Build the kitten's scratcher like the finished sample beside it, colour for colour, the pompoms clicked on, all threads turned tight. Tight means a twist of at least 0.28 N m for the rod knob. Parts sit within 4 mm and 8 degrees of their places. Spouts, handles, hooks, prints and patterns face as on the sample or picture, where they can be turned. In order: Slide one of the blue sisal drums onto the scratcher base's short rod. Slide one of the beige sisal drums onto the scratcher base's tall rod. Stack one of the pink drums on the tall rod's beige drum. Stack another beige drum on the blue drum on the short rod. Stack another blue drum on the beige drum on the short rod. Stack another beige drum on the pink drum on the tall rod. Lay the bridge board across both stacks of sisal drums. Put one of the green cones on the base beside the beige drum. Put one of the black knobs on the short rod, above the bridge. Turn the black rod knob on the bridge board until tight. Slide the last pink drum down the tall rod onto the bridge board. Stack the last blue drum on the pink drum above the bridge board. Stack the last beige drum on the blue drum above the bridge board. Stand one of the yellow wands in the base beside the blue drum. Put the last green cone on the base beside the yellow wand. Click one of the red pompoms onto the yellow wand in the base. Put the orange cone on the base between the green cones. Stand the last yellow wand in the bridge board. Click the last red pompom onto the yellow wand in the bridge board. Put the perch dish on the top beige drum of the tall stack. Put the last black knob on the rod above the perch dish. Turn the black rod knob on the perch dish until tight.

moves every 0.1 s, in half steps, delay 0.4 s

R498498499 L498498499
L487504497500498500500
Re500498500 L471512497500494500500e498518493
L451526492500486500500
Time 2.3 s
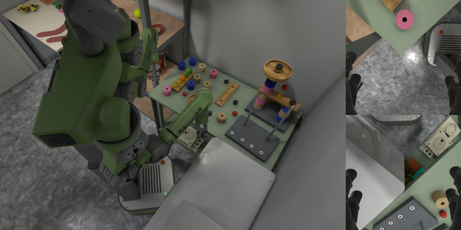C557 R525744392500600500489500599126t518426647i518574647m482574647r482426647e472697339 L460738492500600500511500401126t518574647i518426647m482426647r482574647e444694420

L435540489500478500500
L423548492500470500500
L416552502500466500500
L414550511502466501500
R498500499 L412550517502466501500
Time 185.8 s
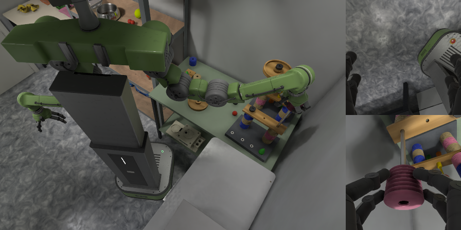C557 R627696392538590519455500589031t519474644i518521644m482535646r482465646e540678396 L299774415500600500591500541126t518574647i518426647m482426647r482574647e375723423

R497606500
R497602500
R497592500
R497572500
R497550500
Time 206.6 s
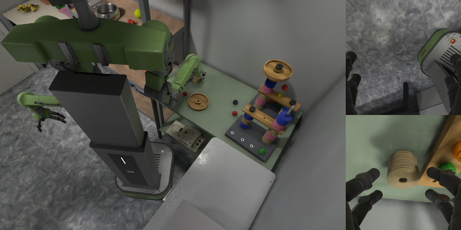C557 R530780519518591538409501541065t519460646i518541647m482541646r482459646e484723426 L299774416500600500591500541126t518574647i518426647m482426647r482574647e375723423

R501542498
R502544501
R501534498
R500516497
hold
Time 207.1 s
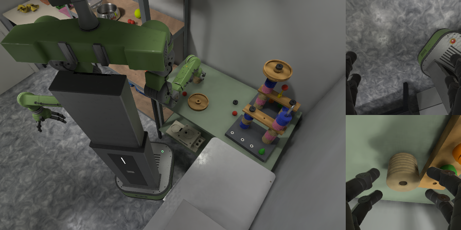C557 R530783518517591539408500540065t519460646i518541647m482541646r482459646e484724426 L299774416500600500591500541126t518574647i518426647m482426647r482574647e375723423

hold
R500500500t500506500i500494500m500494500r500506500
R500502500t500511500i500489500m500489500r500511500
Rt500512500i500488500m500488500r500512500
R501500498t500501500i500497500m500497500r500503500
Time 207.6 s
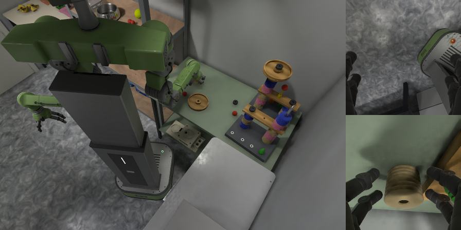C557 R531790518517591539408500540065t519460646i518541647m482541646r482459646e484724427 L299774416500600500591500541126t518574647i518426647m482426647r482574647e375723423

Rt500501500i500496499m500493499r500507499
Rt500504498i500492497m500487497r500513497
Rt500507498i500489497m500485497r500515497
Ri500492498
R500500500
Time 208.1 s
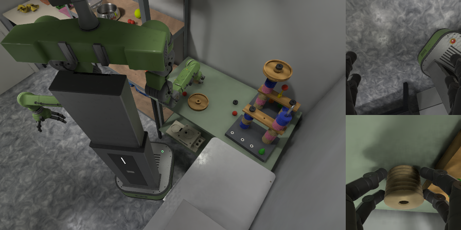C557 R531790519517591539408500540046t519469646i518531647m482535647r482465647e484724427 L299774416500600500591500541126t518574647i518426647m482426647r482574647e375723423

Ri500499500
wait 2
R504478495
R508454488500502500500
R523434470500506500500
R536430449500510500500
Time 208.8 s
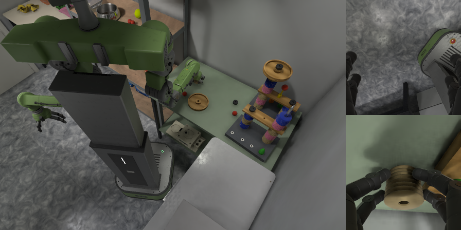C557 R531791519517591539408500540029t519475644i518521644m482534646r482466646e484724427 L299774416500600500591500541126t518574647i518426647m482426647r482574647e375723423

R547426435500512500500
R551428428500512500500
R555430426500512500500
R555430426500512500500
R557432425500512500500
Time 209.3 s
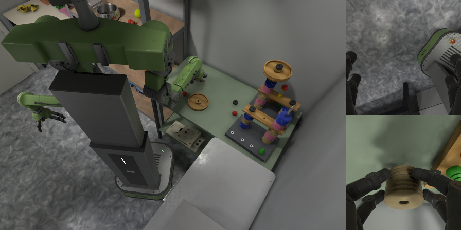C557 R535779513518590538410500543029t519475644i518521644m482534646r482466646e483724423 L299774416500600500591500541126t518574647i518426647m482426647r482574647e375723423

R557432425497512500500
R558434423497514500500
R557434425498514499500
R558434423500512500500
R558434423500512500500
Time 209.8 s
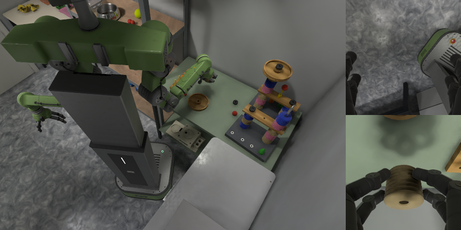C557 R548761495522590537415499552029t519475644i518521644m482534646r482466646e482722418 L299774415500600500591500541126t518574647i518426647m482426647r482574647e375723423

R559436422497514500500
R558436423497514500500
R559434422500512500500
R559436422500512500500
R559438422498512499500
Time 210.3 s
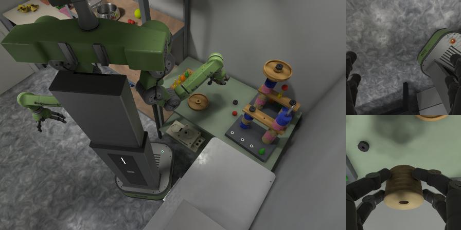C557 R563744476526590535421499561029t519475644i518521644m482534646r482466646e486719418 L299774415500600500591500541126t518574647i518426647m482426647r482574647e375723423

R558438423498512499500
R558438423499512502500
R559438422499514502500
R559438422498514499500
R558440423498512499500
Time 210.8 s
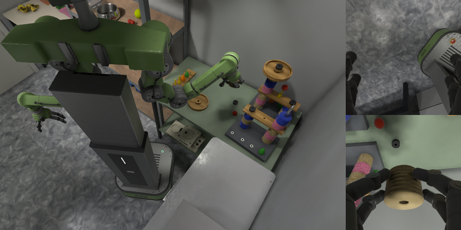C557 R578728456530590531428500569029t519475644i518521644m482534646r482466646e497713419 L299774415500600500591500541126t518574647i518426647m482426647r482574647e374723423

R556440422498512499500
R556440422500512500500
R559440422498512499500
R559442422498512499500
R559444422498514499500
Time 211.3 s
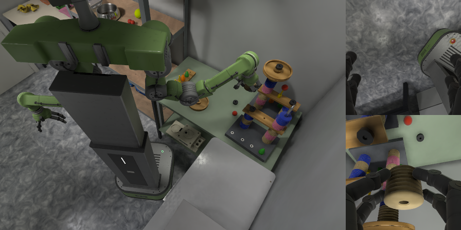C557 R593713436532591528436500577029t519475644i518521644m482534646r482466646e511702415 L299774415500600500591500541126t518574647i518426647m482426647r482574647e374723423

R559444419500514497500
R559446419500512497500
R559450419498512499500
R558456423498512499500
R555466429500512497500
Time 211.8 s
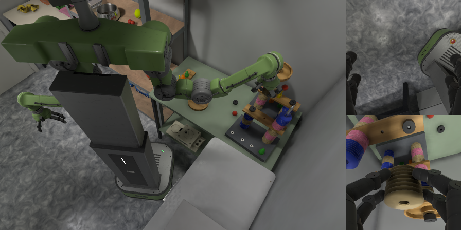C557 R609698416535591524444499583029t519475644i518521644m482534646r482466646e526689407 L299774415500600500591500541126t518574647i518426647m482426647r482574647e374723423

R539490449500508497500
R522512471500506497500
R508518491
Re494494500
hold
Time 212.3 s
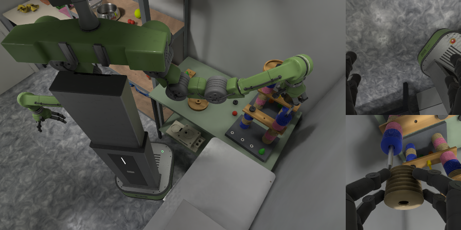C557 R624687396537591520453499588029t519475644i518521644m482534646r482466646e540675398 L299774415500600500591500541126t518574647i518426647m482426647r482574647e374723423

R496498502500500500500
hold
hold
hold
hold
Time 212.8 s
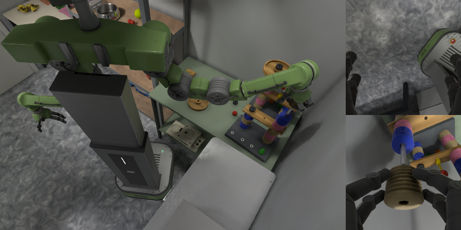C557 R627689392538590519455500590029t519475644i518521644m482534646r482466646e541674396 L299774415500600500591500541126t518574647i518426647m482426647r482574647e374723423

R497508500
R498520499
R498530499
R498534499
R497542500
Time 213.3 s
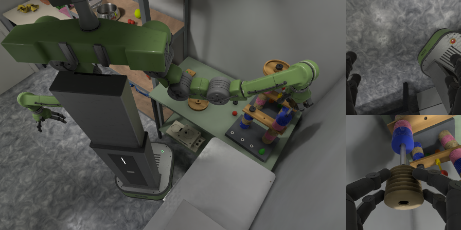C557 R627689392538590519455500590029t519475644i518521644m482534646r482466646e541674396 L300774415500600500591500541126t518574647i518426647m482426647r482574647e375723423

R497552500
R497566500
R497570500
R497562500
R499544502
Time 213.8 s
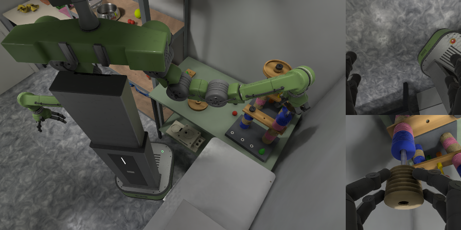C557 R628697391538590519455500590029t519475644i518521644m482535646r482466646e540679396 L299774415500600500591500541126t518574647i518426647m482426647r482574647e375723423

R499522502
hold
R497500500
hold
hold
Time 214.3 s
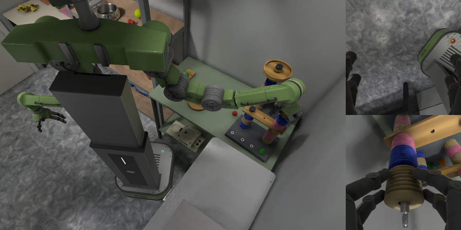C557 R627713392538591519455500590029t519475644i518521644m482535646r482466646e536689397 L299774415500600500591500541126t518574647i518426647m482426647r482574647e375723423

hold
hold
R496500502
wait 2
R499502502
hold
R499500502t500498501i500502501m500488498r500512498
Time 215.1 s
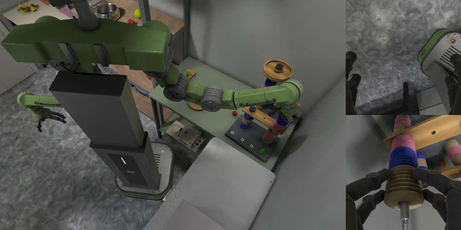C557 R627714392538590519456500590029t519475644i518521644m482535646r482466646e536689397 L299774415500600500591500541126t518574647i518426647m482426647r482574647e375723423

Rt500492501i500509502m500495499r500505499
R499498502t500486502i500517502m500503500r500496500
Rt500486501i500518501m500506500r500493500
Ri500512501m500506500r500493500
hold
Rm500502500r500499500
hold
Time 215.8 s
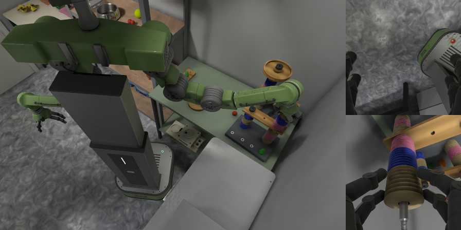C557 R627714392538590519456500590045t519468646i518529646m482536646r482465646e536690397 L299774415500600500591500541126t518574647i518426647m482426647r482574647e375723423

hold
R497496500
hold
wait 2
R491480498
R481462494
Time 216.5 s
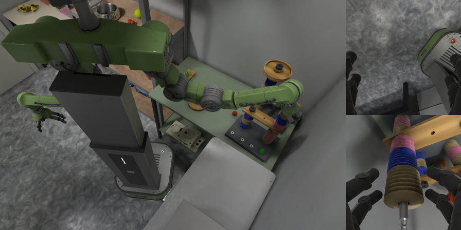C557 R627714392538590519455500590066t519459646i518540647m482541646r482459646e536689397 L299774415500600500591500541126t518574647i518426647m482426647r482574647e375723423

R467442495
R452440504
R437466530
R428506557
R426536574
R431548578
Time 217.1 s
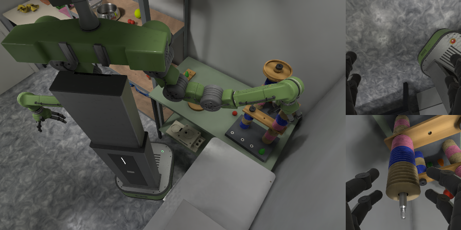C557 R624707391538590519456500590066t519459646i518540647m482541646r482459646e535688397 L300774415500600500591500541126t518574647i518426647m482426647r482574647e375723423

R434556578
R435560576
R435560573
R435558573
R435556573
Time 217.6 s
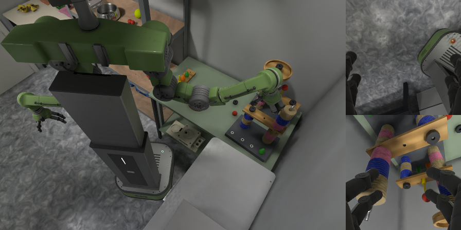C557 R607708404539590519456500590066t519459646i518540647m482541646r482459646e521697404 L299774415500600500591500541126t518574647i518426647m482426647r482574647e375723423

R435556573
R433556572499496504500
R433554572496494507500
R432554571497492510500
R432552571497490510500
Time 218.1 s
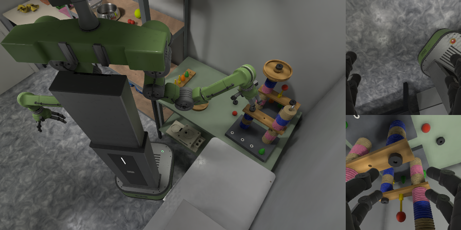C557 R591723423539590519456500590066t519459646i518540647m482541646r482459646e503710412 L299774415500600500591500541126t518574647i518426647m482426647r482574647e375723423

R430550569495490512500
R430548569495490512500
R427546569497490510500
R426544568495490509500
R423544568494492510500
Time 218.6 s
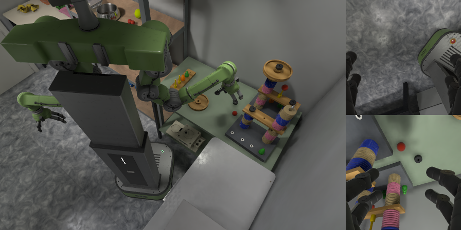C557 R573737441533593518451500587066t519459646i518540647m482541646r482459646e487716415 L299774415500600500591500541126t518574647i518426647m482426647r482574647e375723423

R423540568494492510500
R420538566497490510500
R418536565497490510500
R417534563495490512500
R417530563494490510500
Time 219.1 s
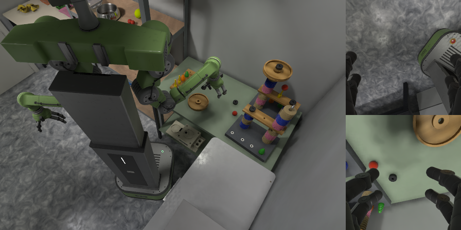C557 R554749459523596514445501583066t519459646i518540647m482541646r482459646e478719414 L299774415500600500591500541126t518574647i518426647m482426647r482574647e375723423

R414528563494490510500
R414524563495492509500
R410522562495492509500
R408520558494490510500
R407516557494490510500
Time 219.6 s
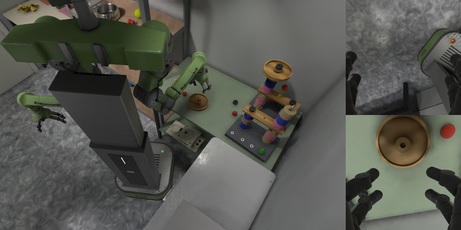C557 R532758475514598510438501578066t519459646i518540647m482541646r482459646e476720413 L299774415500600500591500541126t518574647i518426647m482426647r482574647e375723423

R408512555494492510500
R409510551495492509500
R415510543495492509500
R433514532496494507500
R455516522499496507500
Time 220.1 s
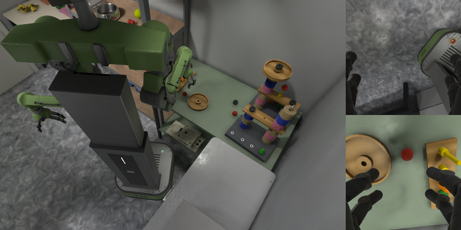C557 R509764491507600504432501573066t519459646i518540647m482541646r482459646e478721418 L299774415500600500591500541126t518574647i518426647m482426647r482574647e375723423

R477512512
R492504503500498503500
R501498498
R503498497
R503502497t500503500i500497500m500497500r500503500
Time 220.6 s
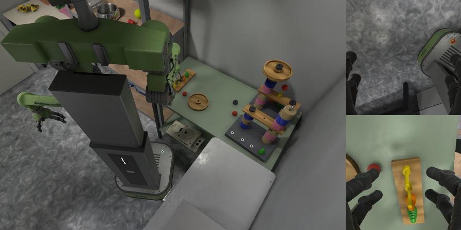C557 R489768500501600500428501569066t519459646i518540647m482541646r482459646e478721426 L299774416500600500591500541126t518574647i518426647m482426647r482574647e375723423

R501516498t500508500i500492500m500492500r500508500
R503534500t500512500i500488500m500488500r500512500
R504550498t500512500i500488500m500488500r500512500
R503560497t500512500i500488500m500488500r500512500
R501560498t500501500i500497500m500497500r500503500
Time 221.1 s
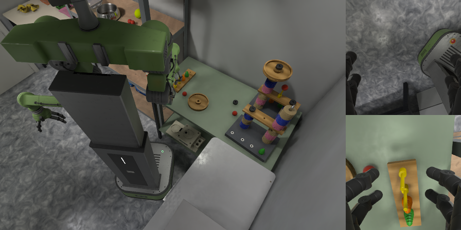C557 R488769501500600500427500569065t519459646i518540647m482541646r482460646e478721426 L299774416500600500591500541126t518574647i518426647m482426647r482574647e375723423

R500558497t500505499i500491498m500492498r500508498
R501548498t500504500i500496500m500496500r500504500
R501538498t500503500i500496499m500497500r500504500
R501520498t500506499i500491498m500492498r500508498
Rt499500500i500499500m500499500r500501500
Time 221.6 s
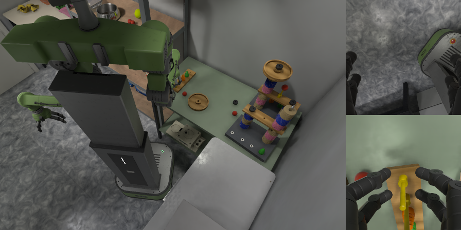C557 R489781501500600499427501569033t519475646i518525647m482525646r482475647e478723425 L299774416500600500591500541126t518574647i518426647m482426647r482574647e375723423

R500500500t500504499i500495499m500495499r500505499
Rt500498501i500505502m500503502r500496502
Ri500504501r500497501e500488497
Rm500503501
hold
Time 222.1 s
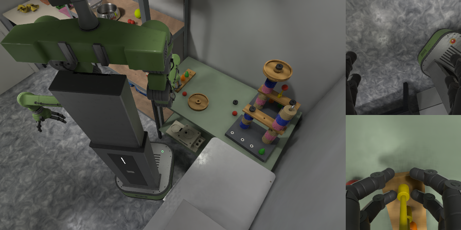C557 R489789501500600500427500569020t518481646i518516645m482518645r482483645e478725425 L299774416500600500591500541126t518574647i518426647m482426647r482574647e375723423

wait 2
R501498498
Rt500505500i500495500m500495500r500504500
R501500498
R501502498t500505500i500495500m500495500r500504500
R501504498t500505500i500495500m500495500r500505500
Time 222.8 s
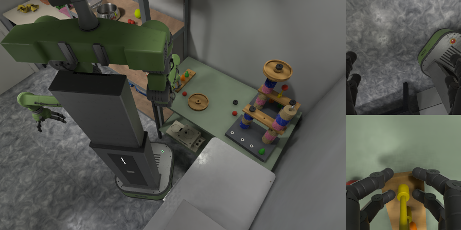C557 R488790501500600500427500569026t518479647i518521646m482521647r482479646e478724425 L299774416500600500591500541126t518574647i518426647m482426647r482574647e375723423

Rt500505500i500495500m500495500
Rt500505500i500495500m500500499r500499500
Rt500505500i500495500m500501500r500499500
Rt500505500i500495500
Rt500505500i500495500
